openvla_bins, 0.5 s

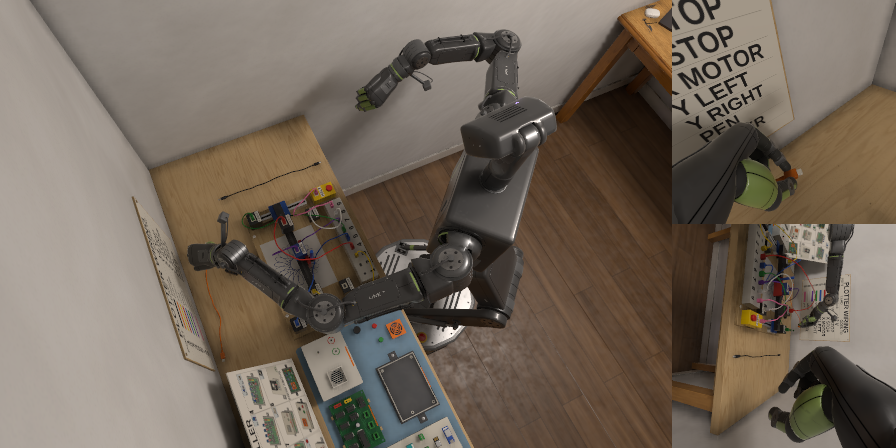R 78 -384 1460, -65 4 76, -37 85 -36, 10, tips 15 29 124, 15 64 125, 6 44 74, -10 41 66, -21 39 59. L -388 73 1396, -8 -3 100, 99 -11 8, 0, tips 15 -37 124, 16 -60 125, 7 -45 64, -10 -42 57, -22 -41 52. Base. Camera 1424, 3 -38 -92

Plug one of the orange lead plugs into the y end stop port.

128 128 128 128 128 128 27 128 128 128 128 128 128 128 128 128 128 128 128 128 128 128 162 151 62 62 143 158 0 129 121 125 129 134 125 128 128 127 128 128 128 128 127 127 128 128 128
